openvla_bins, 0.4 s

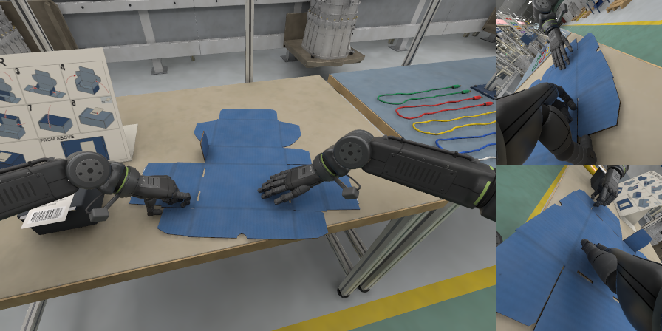R 120 91 591, 4 70 71, -99 -8 13, 26, tips 46 87 62, 22 120 82, 3 131 82, -15 122 82, -34 104 70. L -181 108 560, 11 68 73, -95 28 -11, 28, tips 13 -11 91, 13 -67 91, 5 -36 62, -8 -34 56, -18 -33 50. Base. Head 0 45. Camera 471, 0 -71 -70

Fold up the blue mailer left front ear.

128 128 128 128 128 128 34 128 128 128 128 128 128 128 128 128 128 128 128 128 128 128 133 127 126 131 139 117 89 128 128 128 128 128 128 128 128 128 128 128 128 128 128 128 128 128 128 128 128
